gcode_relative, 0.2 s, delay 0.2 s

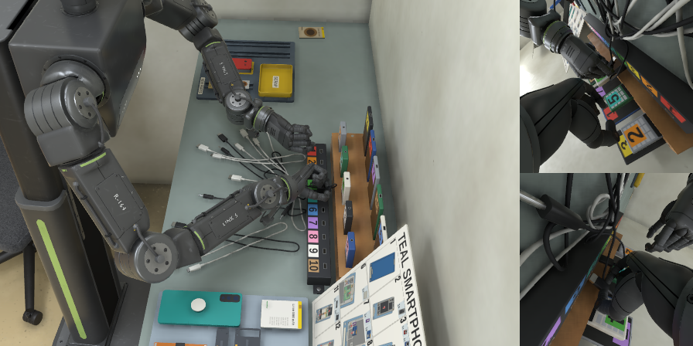R 557 15 58, 94 4 -34, -3 100 3, 4, tips 15 27 90, 16 50 92, 6 38 53, -9 36 48, -18 35 43. L 509 135 105, 96 23 -14, -23 97 0, 13, tips 14 -22 90, 14 -57 92, 5 -37 62, -8 -34 55, -18 -33 50. Base. Camera 492 -991 1109, -7 70 -71, 99 11 0

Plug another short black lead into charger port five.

T1 G91 G1 X-1.6 Y0.0 Z-1.5 A0.0 B0.0 C0.0 S0.0
T2 G91 G1 X0.0 Y0.0 Z0.0 A0.0 B0.0 C0.0 S13.4
